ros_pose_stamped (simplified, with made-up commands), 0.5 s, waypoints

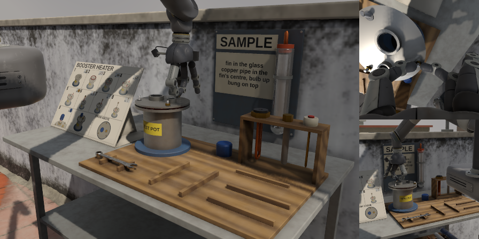R 723 233 180, -5 2 -100, 92 40 -4, 7, tips 0 -17 159, 30 115 165, 0 13 160, -30 115 165. Base. Camera -30 -565 385, 67 70 -26, 72 -69 0
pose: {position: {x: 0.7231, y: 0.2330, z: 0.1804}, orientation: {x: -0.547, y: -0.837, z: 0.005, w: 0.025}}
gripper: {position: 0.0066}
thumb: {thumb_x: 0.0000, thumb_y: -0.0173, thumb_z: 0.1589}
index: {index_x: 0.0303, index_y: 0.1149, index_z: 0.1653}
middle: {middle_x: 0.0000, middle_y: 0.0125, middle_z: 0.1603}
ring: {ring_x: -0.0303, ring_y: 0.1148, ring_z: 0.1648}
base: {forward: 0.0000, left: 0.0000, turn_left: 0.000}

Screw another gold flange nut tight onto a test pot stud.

pose: {position: {x: 0.7229, y: 0.2319, z: 0.1795}, orientation: {x: -0.887, y: -0.460, z: 0.035, w: -0.007}}
gripper: {position: 0.0000}
thumb: {thumb_x: 0.0000, thumb_y: 0.0065, thumb_z: 0.1417}
index: {index_x: 0.0303, index_y: 0.1077, index_z: 0.1703}
middle: {middle_x: 0.0000, middle_y: -0.0214, middle_z: 0.1343}
ring: {ring_x: -0.0303, ring_y: 0.0996, ring_z: 0.1745}
base: {forward: 0.0001, left: 0.0000, turn_left: 0.000}
